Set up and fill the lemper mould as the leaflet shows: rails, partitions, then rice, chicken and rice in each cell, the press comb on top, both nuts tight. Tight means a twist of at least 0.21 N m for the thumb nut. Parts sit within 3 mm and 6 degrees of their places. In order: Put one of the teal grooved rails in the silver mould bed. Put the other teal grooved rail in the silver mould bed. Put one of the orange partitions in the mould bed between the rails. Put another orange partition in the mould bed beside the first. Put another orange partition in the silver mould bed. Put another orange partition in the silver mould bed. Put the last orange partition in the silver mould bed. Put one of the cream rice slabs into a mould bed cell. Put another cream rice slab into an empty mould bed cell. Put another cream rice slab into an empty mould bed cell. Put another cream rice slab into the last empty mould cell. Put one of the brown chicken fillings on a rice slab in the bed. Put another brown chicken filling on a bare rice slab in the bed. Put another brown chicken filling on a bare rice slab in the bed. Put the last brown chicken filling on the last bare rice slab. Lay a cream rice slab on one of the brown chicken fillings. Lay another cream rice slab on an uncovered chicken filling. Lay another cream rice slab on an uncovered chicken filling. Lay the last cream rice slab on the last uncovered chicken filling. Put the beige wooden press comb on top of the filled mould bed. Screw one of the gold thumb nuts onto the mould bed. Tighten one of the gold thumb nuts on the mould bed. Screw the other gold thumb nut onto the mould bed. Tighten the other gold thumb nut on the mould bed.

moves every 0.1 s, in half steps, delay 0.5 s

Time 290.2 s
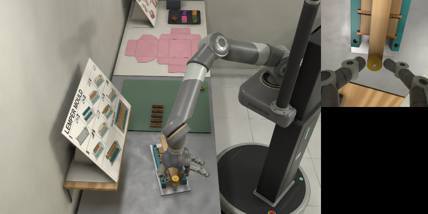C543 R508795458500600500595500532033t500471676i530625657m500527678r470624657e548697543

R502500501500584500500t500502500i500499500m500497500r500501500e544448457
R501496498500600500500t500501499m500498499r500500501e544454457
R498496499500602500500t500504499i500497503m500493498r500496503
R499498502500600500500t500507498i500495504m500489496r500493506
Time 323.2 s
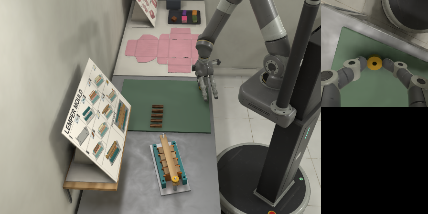C543 R552811623500600500530500404026t500474676i530623658m500524678r470623659e595655610

R499476498i500492505r500492505
R495458488i500492505r500492505
R486442475500496500500i500492505r500492505
R473436448500490500500i500493504r500492505
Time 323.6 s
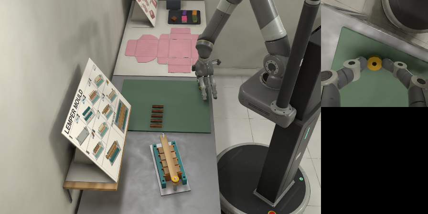C543 R551811623500600500530500404025t500475676i530613666m500523678r470613666e596654610

R460438424498482499500
R453448405499474498500
R449458397499468498500
R446468394498462499500i500498501e482498468
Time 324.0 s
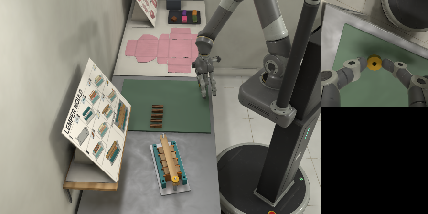C543 R549800619499600500532500405025t500475675i530602673m500523678r470602673e601650604

R444476394498458499500
R444484392498456499500
R444490392496456499500
R445494390496454499500
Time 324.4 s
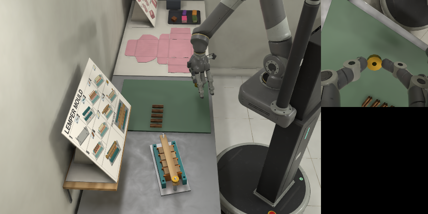C543 R540790601501600500548500412025t500475675i530599675m500523678r470598675e604646594

R445498390498454499500
R445500390498454499500
R445500390498454499500
R445500390498456499500
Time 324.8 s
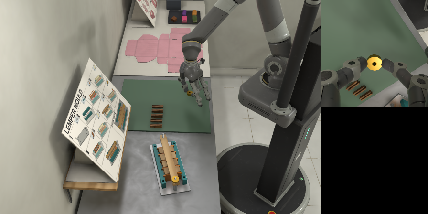C543 R528786577502600500574499433025t500475675i530597676m500523678r470598676e596648590

R445500390498460501500
R445502390499464502500
R446502392500468500500
R452502407500474500500
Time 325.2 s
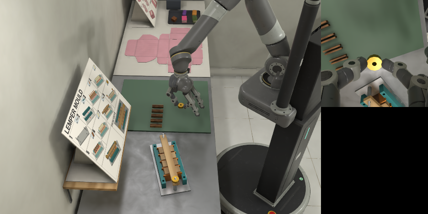C543 R516786553503600499593497463025t500475675i530597676m500523678r470598676e582655588

R461502426498482501500
R474502447498492501500
R483502466499498502500
R492500483
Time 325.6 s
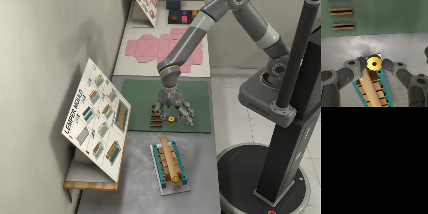C543 R503786529504600500599496490025t500475675i530597676m500523678r470598676e566665580

hold
hold
R500500500
hold
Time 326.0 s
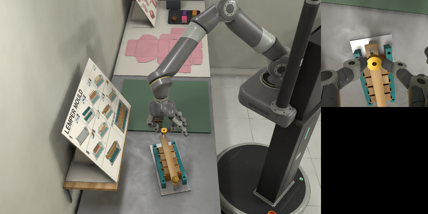C543 R496787515504600501600496499025t500475675i530597676m500523678r470598676e559672573

R501500504
R501502511499500502500
R500504513
R501502511
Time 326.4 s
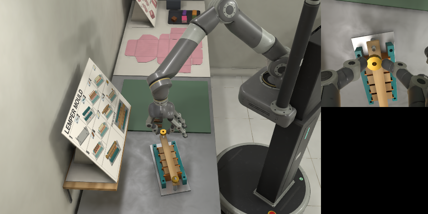C543 R496787515504600500600496499025t500475675i530597676m500523678r470598676e559672573

R501502511499500502500
R501502511
R501502511
R500506508
R501510504
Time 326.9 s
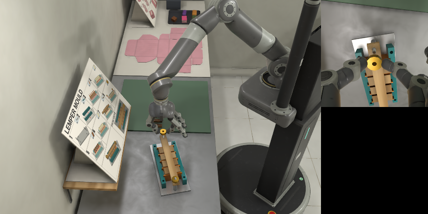C543 R497788517503600500600497499025t500475675i530597676m500523678r470598676e560671574

R502510501
R500510500
R500510500
R500510500
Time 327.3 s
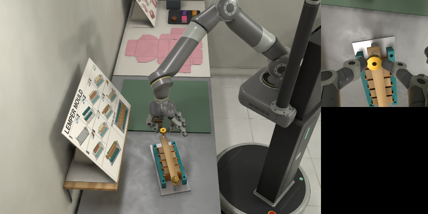C543 R497788520502600500600498499025t500475675i530597676m500523678r470598676e560671575

R500510500
R500512500
R500512500
R502510501
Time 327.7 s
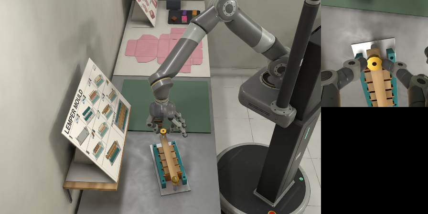C543 R497791520502600500600498499025t500475675i530597676m500523678r470598676e559672575

R501510502
R499506502
R500502500
hold
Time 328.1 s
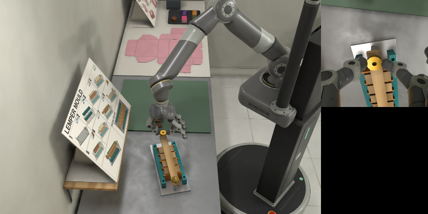C543 R496794520502600500600498499025t500475675i530597676m500523678r470598676e558673575

hold
R499502502500544500500t500507498i500499500m500491497r500501499
R500502500502590501500m500489497
R500500500504606501500t500507498i500499500r500500499e516482465
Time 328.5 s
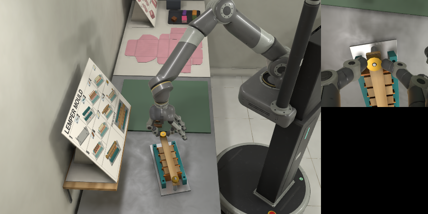C543 R497795520502600500600498499024t500475675i530597676m500522677r470598676e558673575

R500500500502606501500i500498500r500498501
R500500500501606502500r500497501
R499502502501604502500
R500500500502604501500
R499500502502606501500
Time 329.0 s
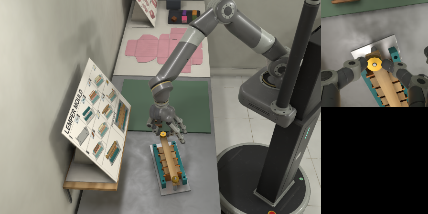C543 R497795520502600500590498457024t500475675i530596676m500522677r470599675e560671571

R499502502501606502500
R499500502499606502500
R499500502500608500500
R499502502501610498500
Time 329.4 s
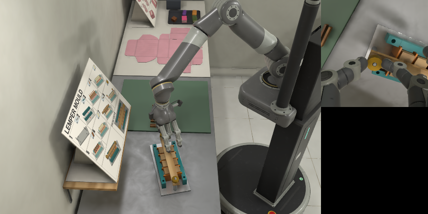C543 R497795520500600500531500405024t500476675i530594676m500523678r470595676e563668564

R499502502500610500500
R499500502500610500500
R499500502500608500500e516498461
R499502502502608501500
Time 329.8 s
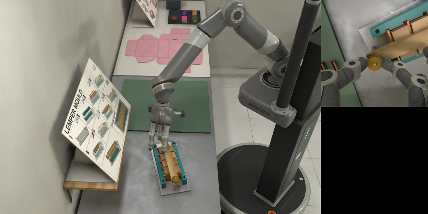C543 R497795519500600500443500418024t500475675i530594676m500523678r470595676e566667558

R499500502502610501500
R501500502500610500500
R501500502500610500500
R501500502500610500500
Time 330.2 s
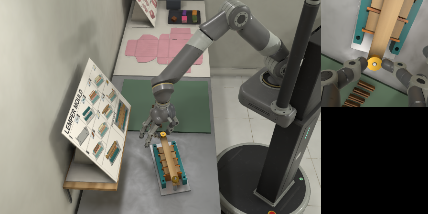C543 R497795519500600499401500488024t500475675i530594676m500522678r470595676e569666550

R501502502500614500500
R501500502500614500500
R501500502500614500500
R501502502500616500500
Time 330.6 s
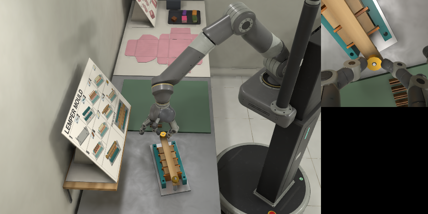C543 R496795519500600500419500558024t500475676i530594676m500522678r470595676e572666543

R500500500500616500500
R500500500500614500500
R500500500502614501500
R500500500502614501500
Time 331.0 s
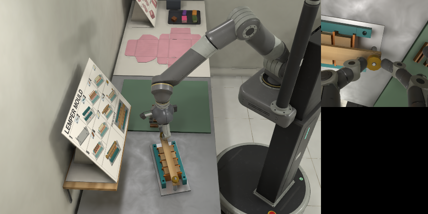C543 R496795520500600500503500600024t500474676i530594676m500521677r470595676e575667535

R500500500500612500500
R499500502500580500500
R499500502500532500500
R498500501500506500500
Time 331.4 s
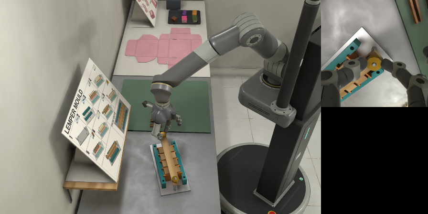C543 R497795520500600500573500569024t500474676i530594676m500521678r470595676e578670526

hold
R500500500502496501500m500490497r500499500
R500500500500464500500t500503499m500495499
R500500500500420500500t500499500m500500501r500501500
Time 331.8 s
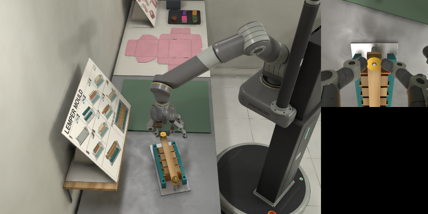C543 R497795520500600500600500507024t500475676i530594676m500522678r470595676e580673519

R499500502500396500500t500498500m500502500r500501500
R500500500500392500500t500496500m500503499
R501500498498392499500m500502499
R502500499498392499500i500502499m500502500r500502499
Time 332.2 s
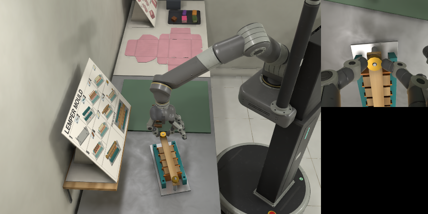C543 R497795520500600500599500517024t500475675i530594676m500522678r470594676e580673520

R500498500500390500500i500507497r500507497
R500498500500390500500i500515492r500517491e489492532
R500500500498392499500i500522487m500501500r500518489
R502500501498392499500i500519488r500515490
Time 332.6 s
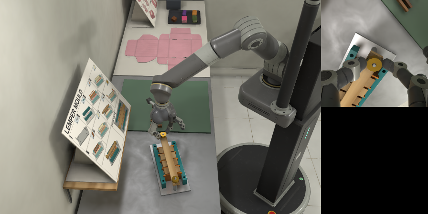C543 R496796520500600500556500583030t500472676i530594676m500525678r470596676e576669529

R501500502500392500500i500515489r500511491
R500500500500392500500i500509493r500510492
R500500500500394500500
R500498500500394500500r500505496
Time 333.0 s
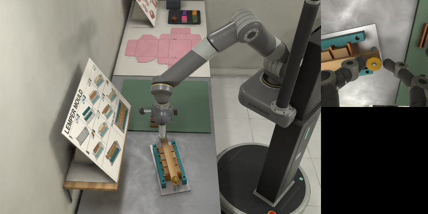C543 R496795519500600500485500599032t500471676i530604671m500526678r470607671e574667537

R502498501501392498500i500501499
R500500500501392498500
R500500500498392499500
R500500500498392499500
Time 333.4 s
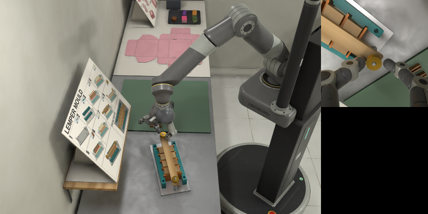C543 R496795519500600500417499555032t500471676i530622659m500527678r470621660e571666545

R501500502500392500500
R500500500500392500500
R500500500500392500500e489506524
R499500502500392500500
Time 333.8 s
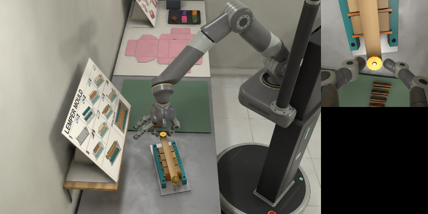C543 R496795519500600500403500476032t500471676i530624657m500527678r470625657e568666553

R502500501501392498500
R502500501501392498500
R500500500500392500500
R500500500500394500500
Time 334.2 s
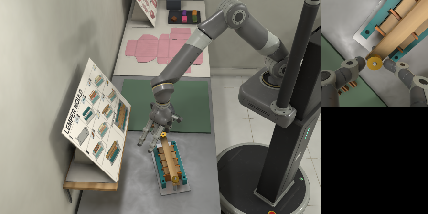C543 R496795519500600500453500412032t500471676i530624657m500527678r470625657e565667559

R500500500500394500500
R500500500500396500500
R500500500500398500500
R500500500498398499500
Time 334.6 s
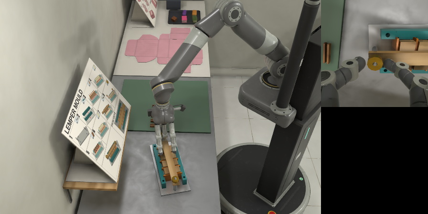C543 R497795520500600500534500406032t500471676i530624657m500527678r470625657e562669566

R500500500498420499500e484518535
R500500500500462500500
hold
hold
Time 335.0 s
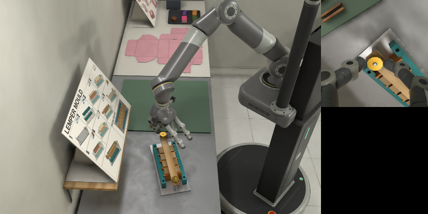C543 R497795520500600500592500460032t500471676i530624657m500527678r470625657e560672572

hold
R501500502500546500500t500504500m500495500
R502500501500590500500
R501498498500604500500t500504500
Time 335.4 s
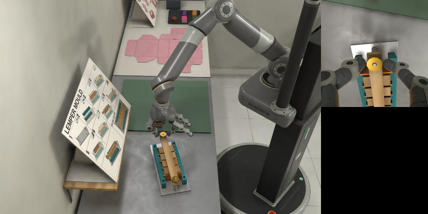C543 R496795520500600500600500507032t500471676i530624657m500527678r470625657e558674577

R500498500500604500500t500500499m500498499
R499500502500604500500t500502499i500497503m500494498r500498502
R500500500500604500500t500505498i500493506m500490496r500493506
R500500500500604500500i500493506m500489496r500491507
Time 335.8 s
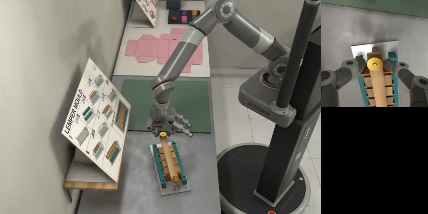C543 R497795520500600500596500473028t500473676i530624657m500524678r470625657e559672575

R499498502500604500500t500507498i500492506m500489496r500491507
R499498502500604500500i500492506r500492506
R499500502500606500500i500492506r500492505
R499498502500608500500i500492505r500492505
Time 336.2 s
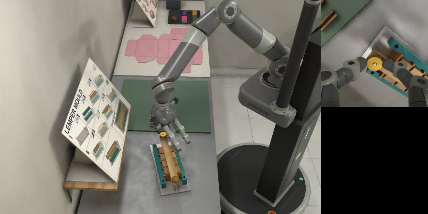C543 R497795519500600500556500417026t500474675i530623658m500523678r470624658e561670569

R499498502500608500500i500492505r500492505
R499498502502608501500i500492505r500492505
R499498502502608501500i500492505r500492505
R499498502500608500500i500492504r500493504
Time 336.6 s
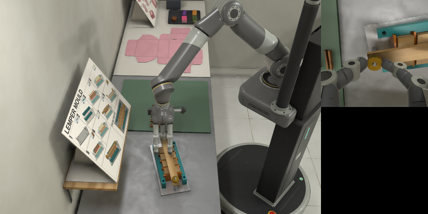C543 R497796519500600500478500402024t500475675i530614666m500523677r470613666e564668562

R499498502500610500500
R499498502500610500500
R499498502499608502500i500496501
R499498502499608502500
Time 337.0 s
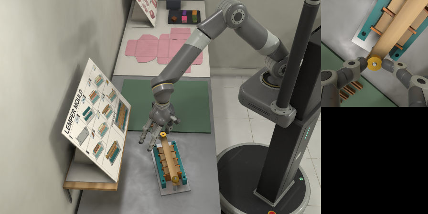C543 R497796519500600500413500450024t500475675i530604672m500522677r470604672e566667555

R499498502500610500500
R500498500500612500500
R502498501502614501500
R502498501502614501500
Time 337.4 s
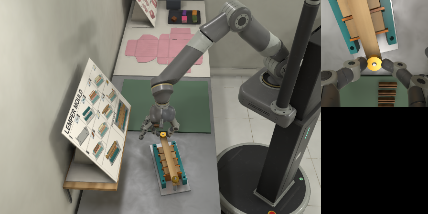C543 R496796519500600500405500532024t500475675i530597675m500522677r470598675e569666549

R500500500500614500500
R500498500500614500500
R500498500500614500500
R500500500502614501500
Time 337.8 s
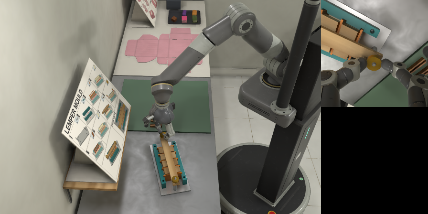C543 R496796520500600500462500592024t500474675i530594676m500522677r470598675e572666541

R500498500502614501500
R500498500500612500500
R500498500500578500500
R499498502502532501500
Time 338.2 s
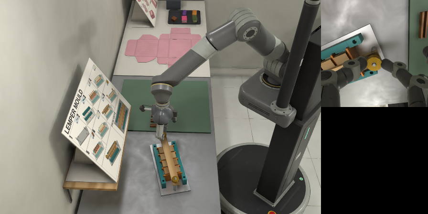C543 R497796520500600500547500588024t500475675i530594676m500522677r470598675e575668533

hold
hold
R499498502500452500500t500504499m500493498
R500498500500408500500t500501500m500498500
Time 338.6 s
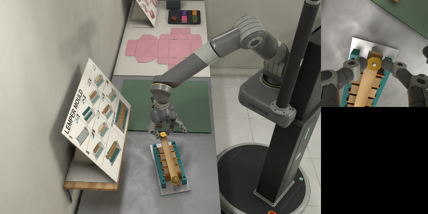C543 R497796519500600500597500524024t500475675i530594676m500522677r470598675e578671525

R500498500498392499500t500499500m500501500
R500498500498390499500t500498500m500503500
R500500500500392500500t500498500
R502500501500392500500
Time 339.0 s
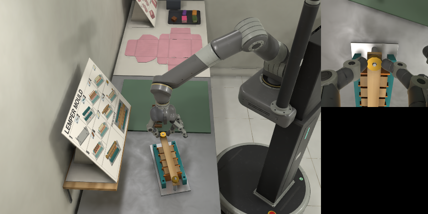C543 R497796519500600500598500522024t500475675i530594676m500522677r470598675e578670526

R502500501500392500500t500499500i500504498r500503498
R502500501500392500500i500511495m500501500r500510494
R500500500501392498500i500517491r500515491
R500500500499392498500i500513493
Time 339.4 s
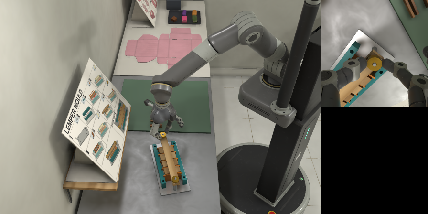C543 R496795520500600500550500586028t500473675i530594676m500525678r470598675e574668535

R500500500498392499500i500508495
R502500501500392500500t500499500i500509494r500508494
R502498501500394500500i500510493m500501500r500508493
R500500500498394499500i500509494r500507494
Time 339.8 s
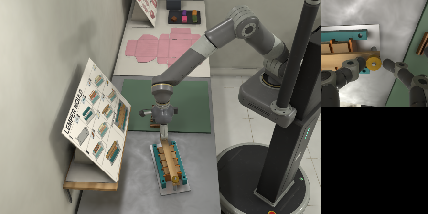C543 R497796520500600500469499595031t500472675i530601673m500526678r470603672e572666542

R499500502498392499500i500507495r500506495
R500500500500392500500i500504496r500505496
R500500500500392500500i500503497
R500500500500392500500
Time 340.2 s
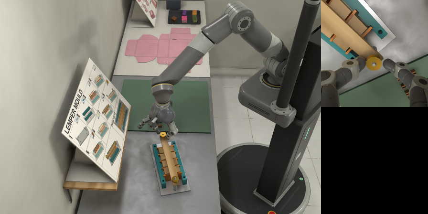C543 R497796519500600501409500541031t500472675i530614665m500526678r470615665e569666550

R501500502500392500500i500503497r500501499
R502500501500392500500r500501499
R500500500500394500500e489508522
R500500500500394500500i500503497
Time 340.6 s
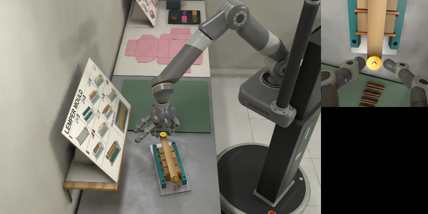C543 R496795519500600500408500461033t500471675i530621660m500527678r470623658e566667558

R500500500500392500500i500503497
R499500502500392500500i500503497
R500500500500394500500i500503497
R501498498500396500500i500503497
